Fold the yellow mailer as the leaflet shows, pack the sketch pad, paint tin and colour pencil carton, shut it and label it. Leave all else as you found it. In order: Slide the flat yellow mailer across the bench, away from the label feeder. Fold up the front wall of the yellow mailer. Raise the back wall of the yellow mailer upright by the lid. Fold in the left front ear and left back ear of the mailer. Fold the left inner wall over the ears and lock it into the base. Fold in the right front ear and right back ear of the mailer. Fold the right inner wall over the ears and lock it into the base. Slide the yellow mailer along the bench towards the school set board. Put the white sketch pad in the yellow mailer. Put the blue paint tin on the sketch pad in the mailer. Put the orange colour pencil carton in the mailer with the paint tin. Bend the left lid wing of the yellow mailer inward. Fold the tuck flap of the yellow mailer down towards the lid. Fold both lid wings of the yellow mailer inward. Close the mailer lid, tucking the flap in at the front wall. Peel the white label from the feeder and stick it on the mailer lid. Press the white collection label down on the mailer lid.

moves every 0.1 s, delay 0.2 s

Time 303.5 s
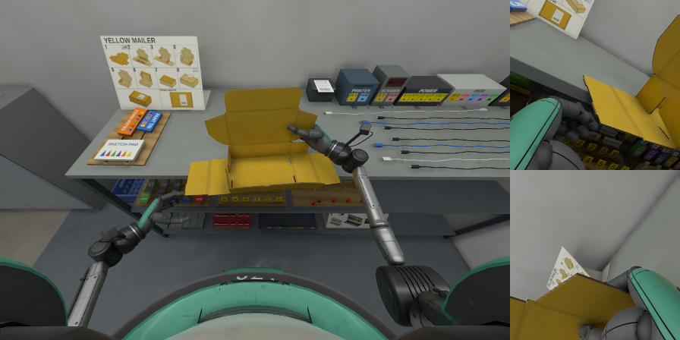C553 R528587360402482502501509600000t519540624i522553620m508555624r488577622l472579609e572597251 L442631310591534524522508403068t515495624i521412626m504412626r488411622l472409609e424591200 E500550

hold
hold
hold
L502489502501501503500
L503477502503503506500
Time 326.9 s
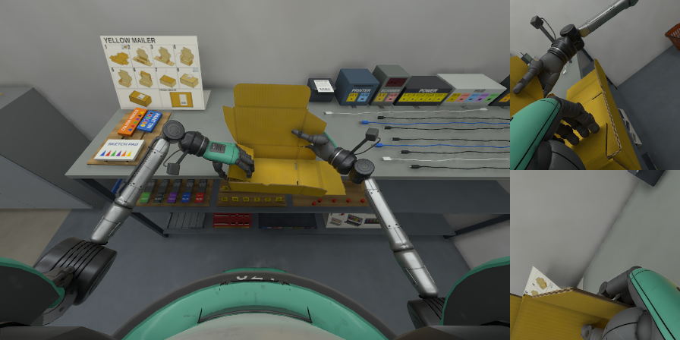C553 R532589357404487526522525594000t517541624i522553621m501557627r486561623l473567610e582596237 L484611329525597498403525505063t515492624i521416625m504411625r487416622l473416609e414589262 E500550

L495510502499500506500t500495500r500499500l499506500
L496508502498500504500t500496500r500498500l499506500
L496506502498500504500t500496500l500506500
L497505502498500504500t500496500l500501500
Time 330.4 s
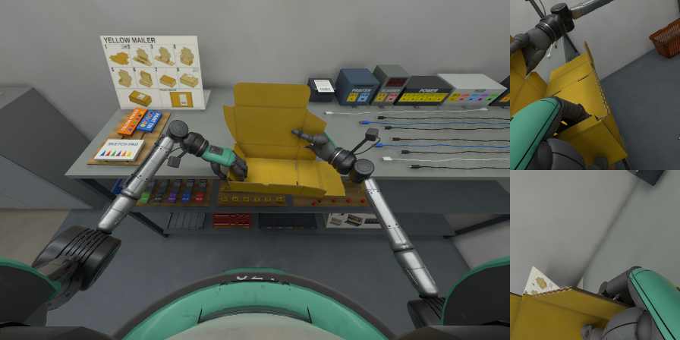C553 R532589357404487526522525594000t517541624i522553621m501557627r486561624l473566610e582596237 L478619330518597482402519502030t516462622i521419626m504416625r488416621l473417609e415587267 E500550

L500499501r500504500l500502500
hold
hold
Rt496486501i500506500m499507500r500508500l499512500
Rt495482501m499508501r500513503
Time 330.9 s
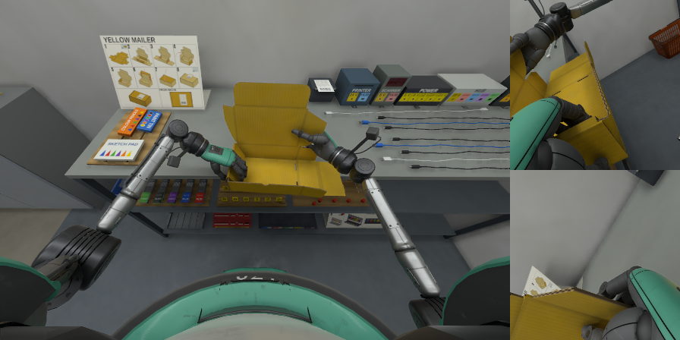C553 R532588357404487526522525594000t516541624i522553621m500557627r485561625l472566610e582595237 L478619329518597482402518503029t516462622i521420626m504418625r487417622l473419609e415587267 E500550

Rt493473502i500512504m498513504r499513502l500512500
Rt493469500i500512503m497513503r498513501l499511498
Rt494469497i501512503m497513502r497513501l497511498
Rt496474496i502513502m498514502r498513500l497511498
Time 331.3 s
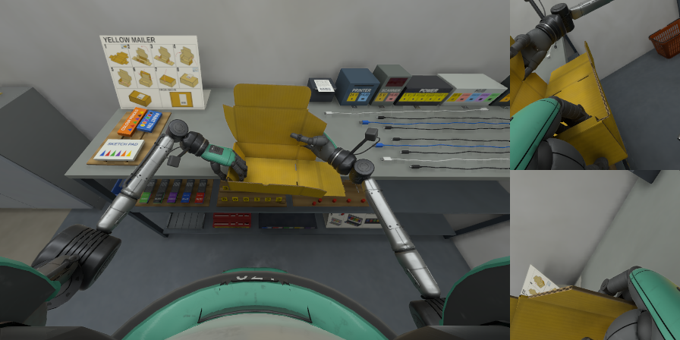C554 R532589356404488526522526594024t511524625i522560622m499566629r484573627l471578610e582595237 L478619330518597482402518503029t515462622i521420626m504418625r487417622l473419609e415587267 E500550

Rt497479495i502513502m499514501r499514499l497511497
Rt498482494i501513501m499514501r499514498l498511496
Rt498484492i501513500m498514499r498514498l497510496
Rt499488493i501513499m498514498r498513497l496510495
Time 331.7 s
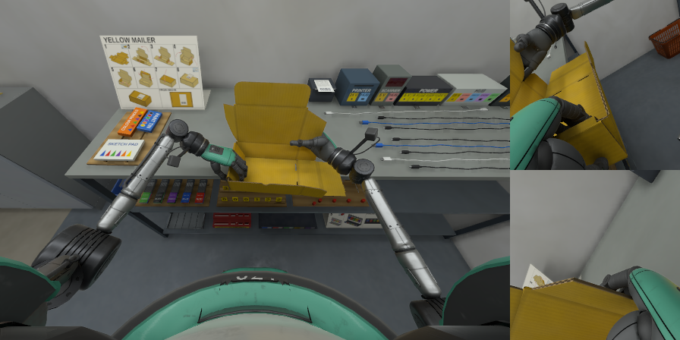C553 R531589356404488526522527594078t504488622i524577625m496584632r482590627l469591608e583595237 L478619330518597482402518503028t515462622i521420626m504418625r487417622l473419609e415587267 E500550

Ri501513499m498514498r498513496l495509495
Ri501512498m498514497r498513495l494509495
Ri501510497m498514496r498513494l493508494
Rt497500500i501508498m498513496r498512494l494507495
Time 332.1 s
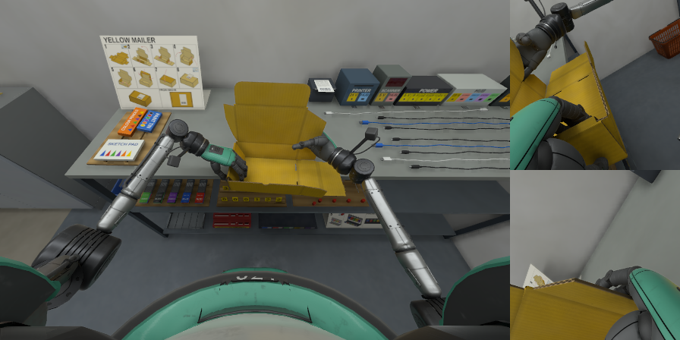C553 R531589356404488526522526594096t503472614i525594625m494602630r479608623l467603603e583595237 L478619330518597482402519503028t515462622i521420626m504418625r487417622l473419609e415587267 E500550

Rt499500500i500507497m499509497l495506495
Rt502498499i499511495m502507496r501504497l495504496
Rt509494496i497516491m507508493r504504496l498504497
Rt512493494i496516490m508509487r508506492l502508492
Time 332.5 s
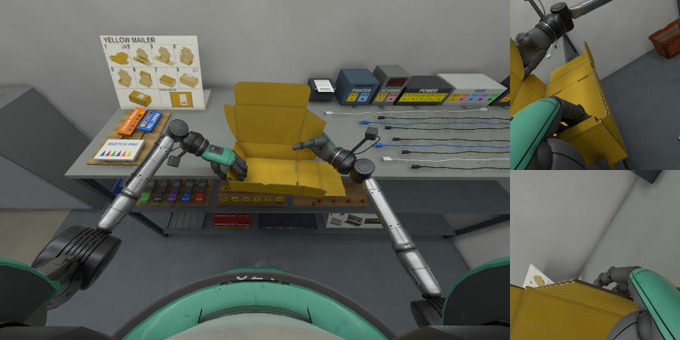C553 R531589356404488525522526594096t501472614i526606622m491619626r477623616l463611598e583595237 L478619330518597482402519503028t515462622i521420626m504418625r487417622l473419609e415587267 E500550

Rt511495495i496515489m508508486r507504493l504510490
Rt508497497i498509493m506505491r506504492l503508492
Rt506499499m504502495r503503495l501507492
Rl502506493
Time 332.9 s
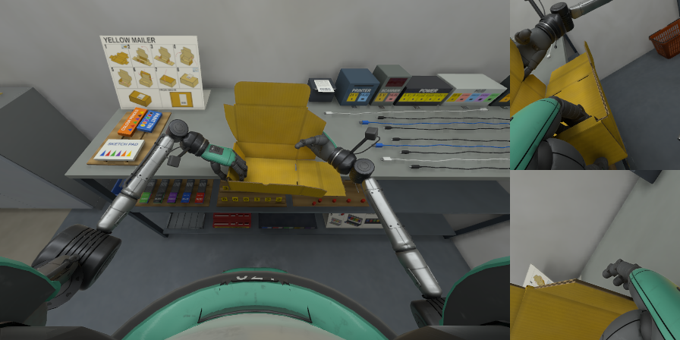C553 R531589356404488525522526594096t513464608i522625611m500628614r484628609l466618591e583595237 L478619330518597482402519503028t515462622i521420626m504418625r487417622l473419609e415587267 E500550

Rl503504495
R504501500500500499500t496500499l502503495
R522500496503498494500t496500499
R542499492506495489500l501502496
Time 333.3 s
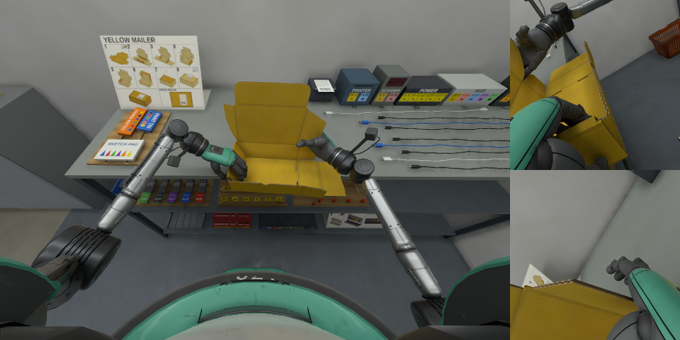C553 R531589356404488526522527594096t519463607i521630607m504630609r487631605l469625583e583595237 L478619330518597482402518503028t515462622i521420626m504418625r487417622l473419609e415587267 E500550

R553498489508494485500l501501498 Lt503479491i500515497r500504499l500502500
R551498486508494484500l500500499
R542504480506496482500
R531512473505499479500l500501499
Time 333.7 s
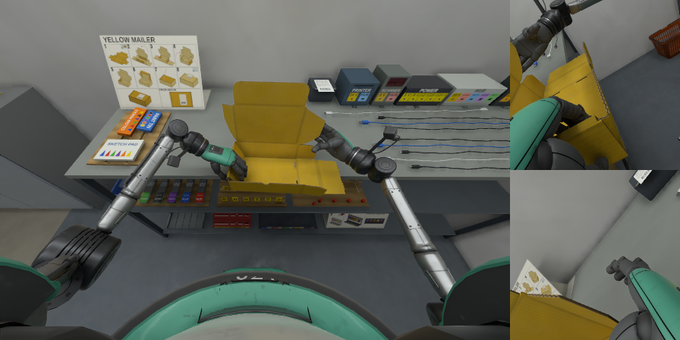C554 R545590353402500520520518596096t515464606i521630607m504630609r487631604l469625583e589592235 L478619330518597482402518502028t516462622i521420626m504418625r487417622l473419609e415587266 E500550

R520520465503502476500
R512524459502504475500
R508527456502504474500
R506526458502504475500
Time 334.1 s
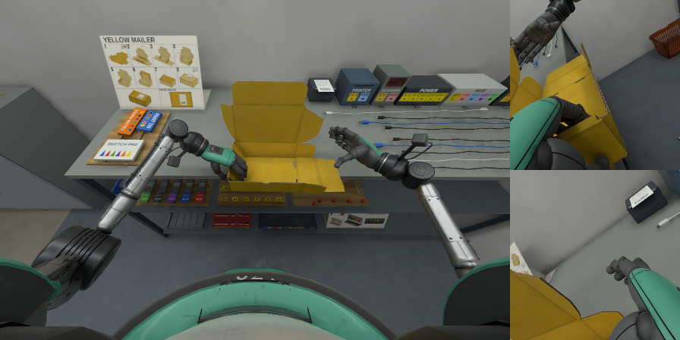C554 R558595343406527519521505598096t515464606i521630607m504630609r487631604l470624584e596587225 L478619330518597482402518502028t517462622i521420625m504418625r487418621l473420609e415587266 E500550

R504517473501502484500
Lt500479491r500504500
R500501500500500499500
hold
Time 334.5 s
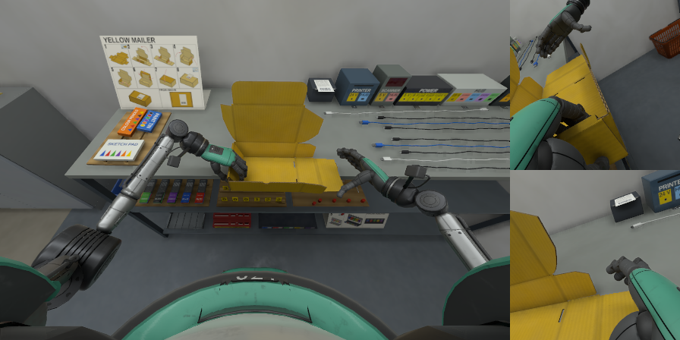C553 R562606328420555525527495596096t515464606i521630607m504630609r487631604l469625584e599580208 L478619330518597482402518502028t517462622i521420625m504418625r487418621l473420609e415587267 E500550

hold
hold
R491508511502497500500
R483516521504495501500
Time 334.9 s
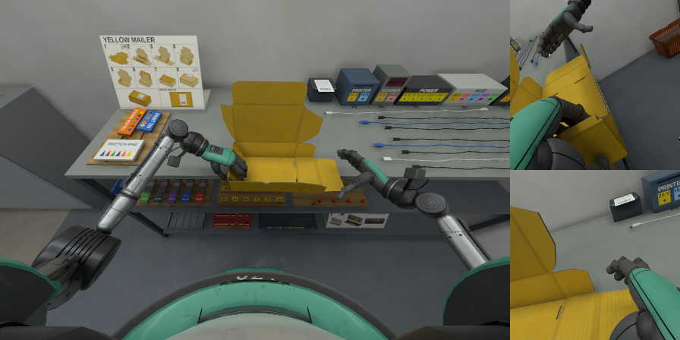C554 R562606327421555525527495596096t515464606i521630607m504630609r487631604l469625584e599580207 L478619330518597482402518502028t516462622i521420625m504418625r487418621l473420609e415587266 E500550

R478519519504498501500
R479516510503503500500
R484509511
R491503520
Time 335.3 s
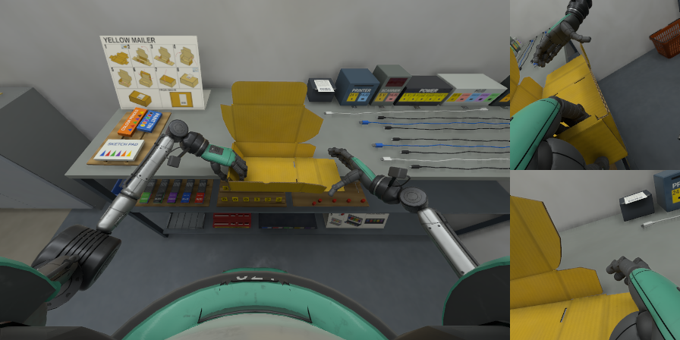C554 R556611333419554524523491597096t515463606i521630607m504630609r487631604l469625584e597584213 L478619329518597482402518502028t516462622i521420625m504418625r487418621l473420609e415587266 E500550

R496501528 Lt500477490i500515498m500506499l500503500
R498500529500500500500
R495500524500495500500 Lr501503500
R491500517500490499500 Li500517497l500500501
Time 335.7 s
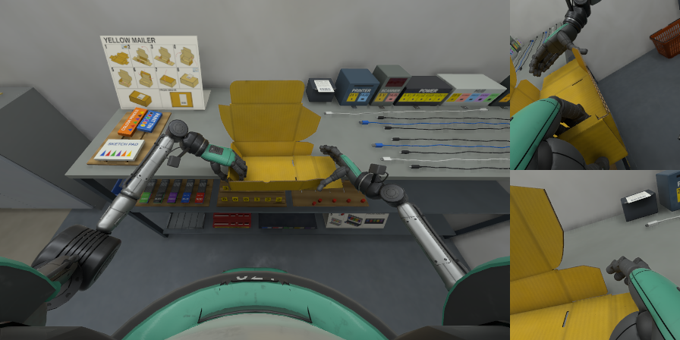C553 R552613341420554527526490596096t515463606i521630607m504630609r487631604l469625584e595588220 L478619330518597482402518502027t516462622i521421625m504419625r487420621l473421609e415587267 E500550

R489500510500486498500
R489499504500485498500
R492499491500489499500
R496499480t500501500 Lt498478490r500503500l500499500
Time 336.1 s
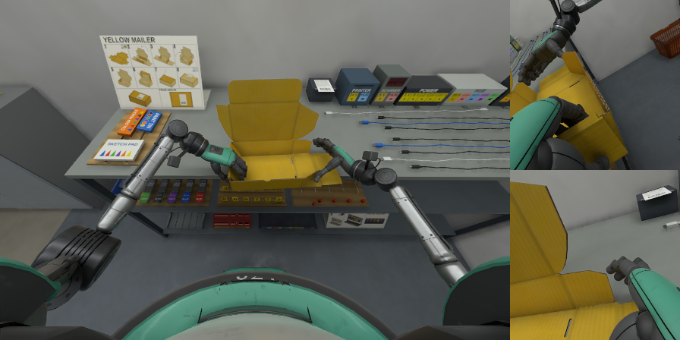C554 R549614348418554517514490599096t515463606i521630607m504630609r487631604l469625584e595588232 L478619330518597482402519502027t517462622i520420625m504419625r487420621l473422610e415587266 E500550

R498500482
Rt500501501
R499500499
hold
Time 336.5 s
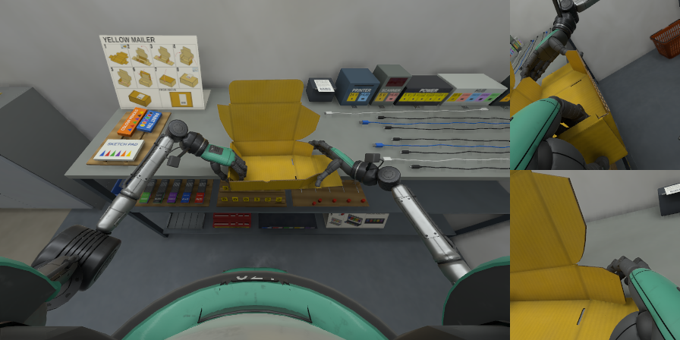C554 R547613342417555509504490599096t515464606i521631606m504630609r487631604l469625584e596588230 L478619330518597482402519502027t516462623i520421625m504420625r487420622l473422610e415587266 E500550

R500500500i500498501
L500499500500499498500
Ri500498502 L500499500499497495500
L499498500498496492500
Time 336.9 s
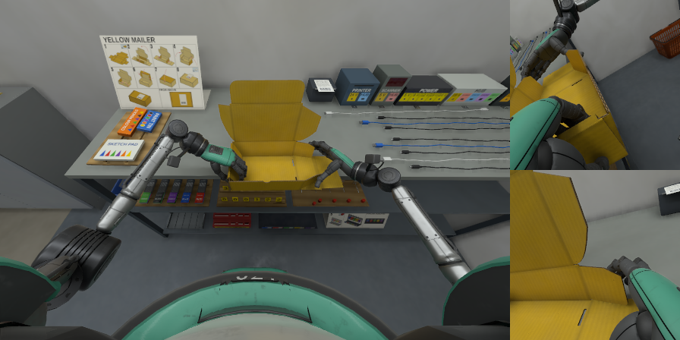C554 R547613342417555509504490599096t515464606i521631606m504630609r487631604l469625584e596588230 L478619330518597482402519502027t516462623i520421625m504419625r487420622l473421610e415587266 E500550

Rt501500500 L498498501498495491500t498478490i501516498m501506499l500499500
L498498501499494491500
Ri501497502 L498499501499494491500
L498499501499495492500
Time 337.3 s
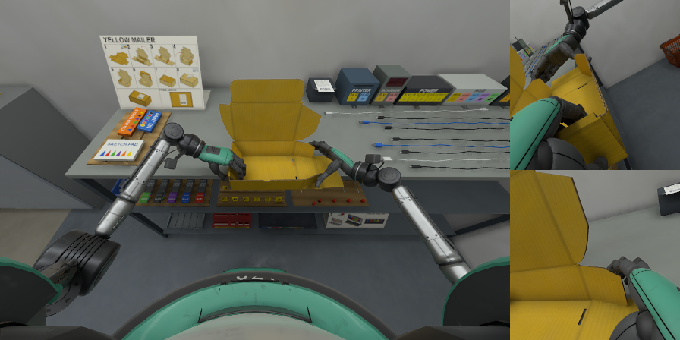C554 R547613342417555509504490599096t515464606i521631607m504630609r487631604l469625584e596588230 L478618330527594481404527497026t515462622i521421625m504420625r487419622l473420610e414588264 E500550

Lt501477490i499513498m500504499r500504499
Rt499500500i499498501
hold
hold
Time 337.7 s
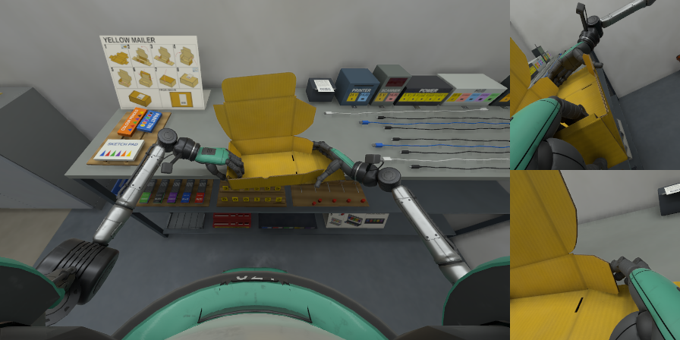C553 R547613342417555509504490599096t516464606i522629608m504630609r487631604l469625584e596588230 L478618330537591482407535491026t514462623i522422625m505420625r487420622l473419610e414590261 E500550

Ri499500500 L500499500
hold
Ri500501500
hold
Ri501500500 L500500500t502482493i500510498m500503499r500503499
L501501500501500503500t500494498i500503500m500501500r500501500l500501500
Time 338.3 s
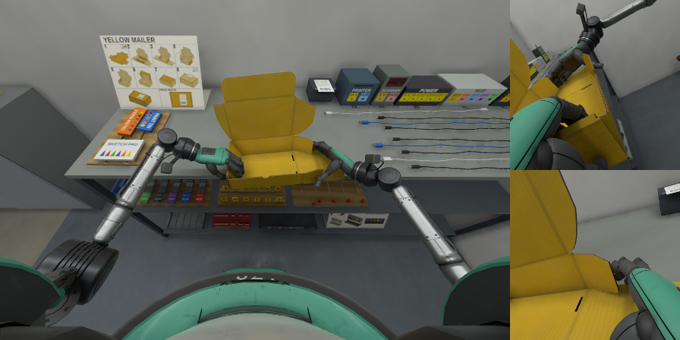C554 R547613342417555509504490599096t515464606i520630607m504630609r487631604l469625583e596588230 L478618330537591482407535491026t514462623i521422625m505420625r487420622l473419610e414590261 E500550

L502501499502500508500t500501500i500499500m500499500r500499500l500499500
L502501499503501511500t500501500i500499500m500499500r500499500
L502501499503502511500t500500499i500499500m500498500r500498500l500497500
L502502500503502512500t500499499i500499500m500499500r500499500l500499500
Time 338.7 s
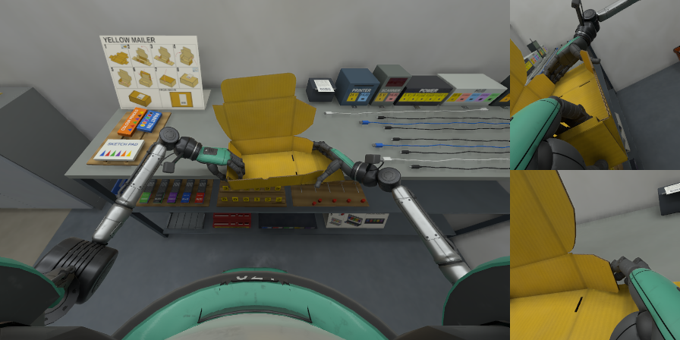C554 R547613342417555509504490599096t515464606i521630607m504630609r487631604l469625583e596588230 L478618330530594483405529492030t514465623i521421626m505419625r487418622l473419610e414589261 E500550

L502503500503501512500l500502500
Rt501500500 L502503499504501512500l500504500e502498505
L502503499503502511500l500504500
L501501499502501507500t500497500i500501500l500504500
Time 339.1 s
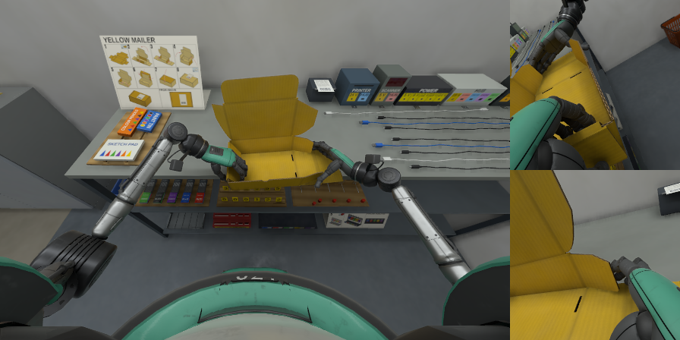C554 R547613342417555509504490599096t515464606i521630607m504630609r487631604l469625583e596588230 L478619330514598487401513495033t514466623i521419626m505417625r487417622l473419610e413588264 E500550

L500500500
Ll500503500
Lt500496499l500503500
Li500501500m500501500l500503500
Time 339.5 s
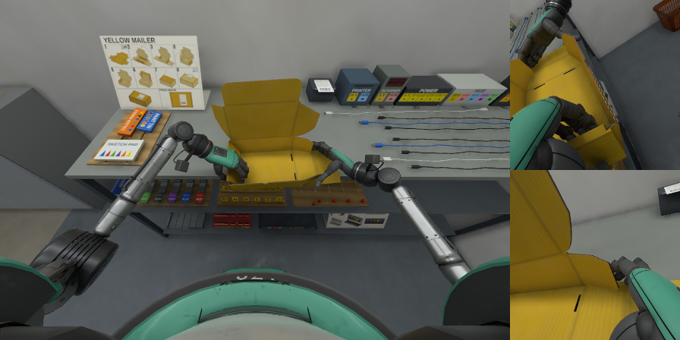C553 R547614342417555509504490599096t515464606i521630607m504630609r487631604l469625583e596588230 L478620330506599490400505497033t514466623i521419626m505417625r487417622l473422610e413587265 E500550

Lt501505501m499505500r500505500l500499500
Lt501506501l500498500
Lt501499500i500503500m499500500r500506500l500499500
Lt502482494i499509499m500500499r500501500
Lt503473490i499514498m500505499r501504500
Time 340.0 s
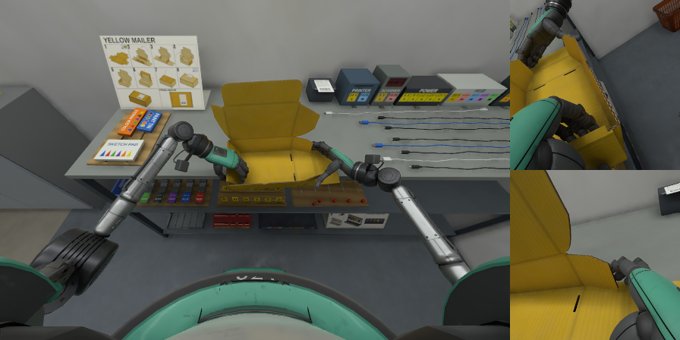C553 R547614342417555509504490599096t515464606i521630607m504630609r487631604l469625583e596588230 L478620330506599490400505497035t514470624i521420626m504420625r487420622l473422610e414587265 E500550

Lt503473489i499514498m501507499r501505499
Li500517497m500507499r501507499
Lt502480492m500507499
Ri501500500 Li500517496r500506499
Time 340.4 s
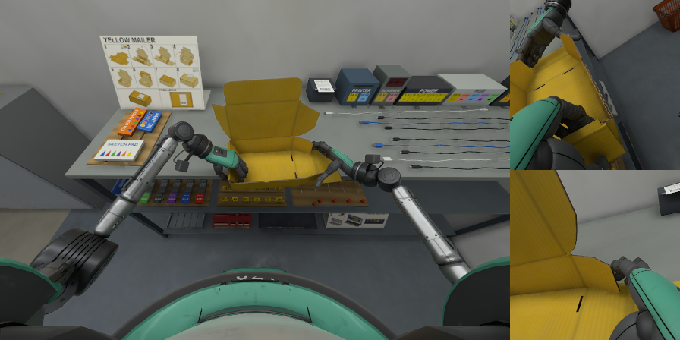C554 R547614342417555509504490599096t515464606i521630607m504630609r487631604l469625583e596588230 L478620330506599490400505497023t516461622i521424625m504422625r488422622l473421609e414587265 E500550

Lt502479491m500506499
Li499517496m500506498
Lt502478490
hold
Ri500499501
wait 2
L500499500499500496500
L499498500498499491500
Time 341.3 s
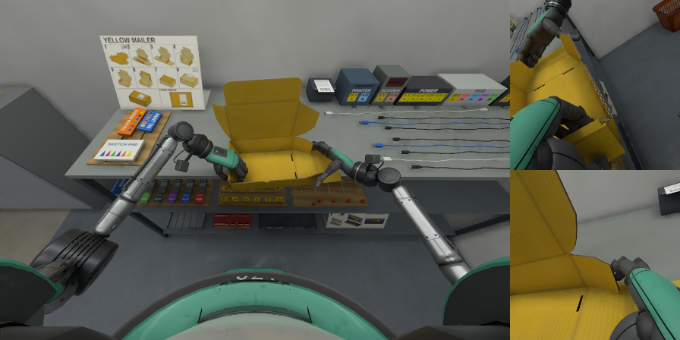C553 R547614342417555509504490599096t515464606i521630607m504630609r487631604l469625583e596588230 L478620330506599490400505497021t516461622i521426625m504424624r488425621l473421609e414587265 E500550

L498497501497498488500
Ri500498501 L497497501496498488500t501479491r500505499
L498498500496498488500
L498498500497498488500
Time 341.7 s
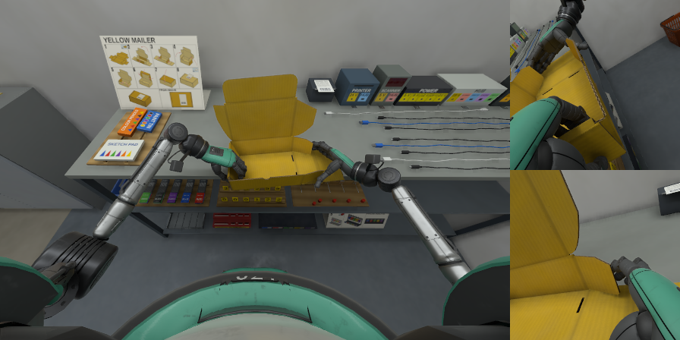C553 R547613342417555509504490599096t516464606i521630607m504630609r487631604l469625583e596588230 L478619330517598487402517495020t515461622i521426625m504425624r488425621l473421609e414588263 E500550

L498498500497498488500
L498497501497498489500
L499498501498498492500
hold
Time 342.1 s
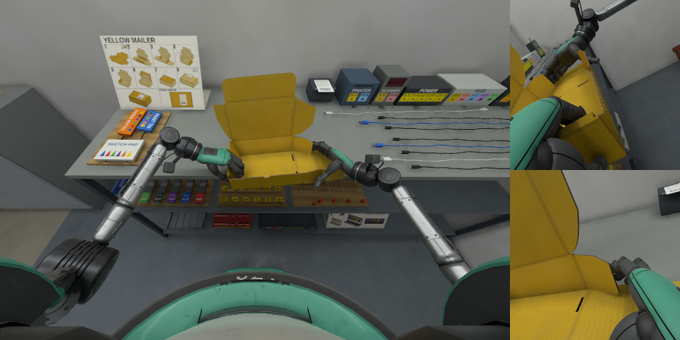C553 R547613342417555509504490599096t516464606i521629607m504630609r487631604l469625583e596588230 L478618330533593482406532491020t515460622i521427625m504425624r487425621l473421609e414590261 E500550

Ri501500500 L500500500
hold
hold
L501501500501500504500t501490496i500508498m500503499r500503500
L502502500502501508500t500501500i500501500m500501500r500501500
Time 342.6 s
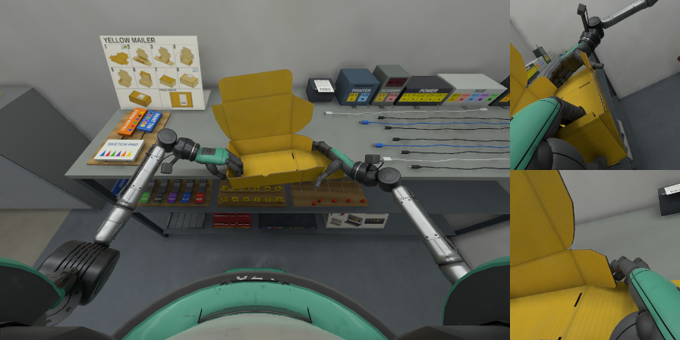C553 R547613342417555509504490599096t516464606i522630607m504630609r487631604l469625583e596588230 L478618330537591482407536490020t515461622i521427625m504425624r487425621l473421609e415590261 E500550

Ri500500501 L502502500503501511500i500499500m500499500r500499500l500499500
L502501499504501511500i500499500
L502501499504501511500t500498499m500499500r500499500l500501500
L502502499503502511500l500502500
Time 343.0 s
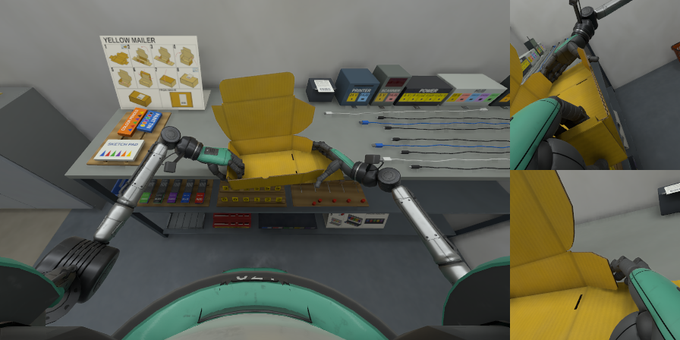C553 R547614342417555509504490599096t516464606i522630607m504630609r487631604l469625583e596588230 L478619330528595484404527493024t514464623i521426625m504425624r487424621l473421609e414589262 E500550

Ri500499500 L502503499503502512500t500497499l500504500
L502502500503502511500l500504500
L501502499502501507500t500496499l500504500
L500500500t500495499l500503500
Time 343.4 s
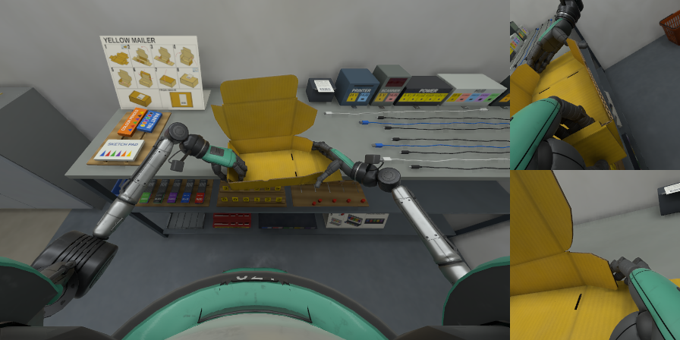C553 R547614342417555509504490599096t515464606i521630607m504630609r487631604l469625583e596588230 L478619330512599488401512496026t514465623i521424625m504423624r487423621l473423609e413588264 E500550

Rt499500500 L500500500500500501500l500502500
Lt500495499i500502500
L500500500t500494498
Lt501495498i500505499m500501500r500501500l499500500
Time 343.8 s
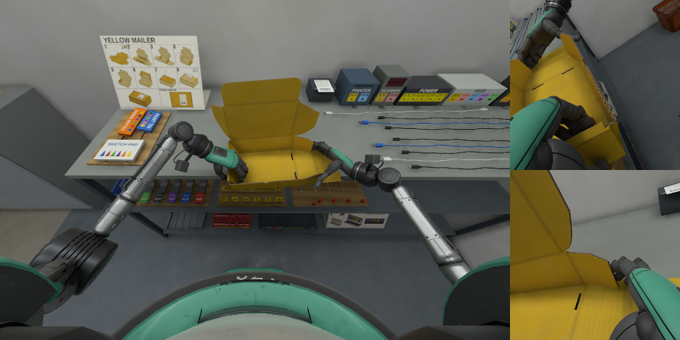C553 R547614342417555509504490599096t515464606i521630607m504630609r487631604l469625583e596588230 L478620330506599490400505497025t515464623i521424625m504423624r487423621l473427609e413587265 E500550

Lt502484494i500511498m500505500r500503500
Lt504476489i500516497m501507499r500504499
Rt501500500 Lr500504499
Lt502480491i499515497m500506499r500504500l500501500
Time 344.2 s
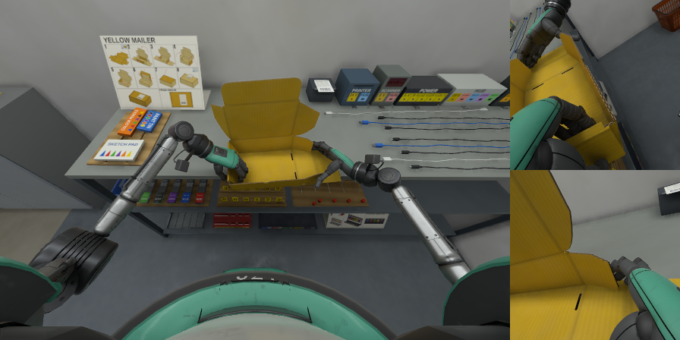C553 R547614342417555509504490599096t515464606i521630607m504630609r487631604l469625583e596588230 L478620330505599490400505497023t515463623i521426625m504424624r487424621l472427609e413587265 E500550

Lm500506499
Li499515497r500503500l500502500
Lt502482492i500515496m500506498r501503500l500502500
Lr501503499
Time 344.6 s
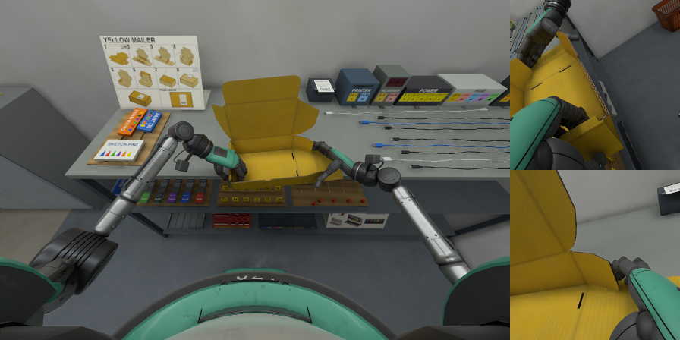C553 R547614342417555509504490599096t515464606i521630607m504630609r487631604l469625583e596588230 L478620330505599490400505497013t516457621i521430625m504429624r487429621l472427609e413587265 E500550

Lt502481492l500501500
hold
hold
Ri501499501 Li499515496m500506499l500501500
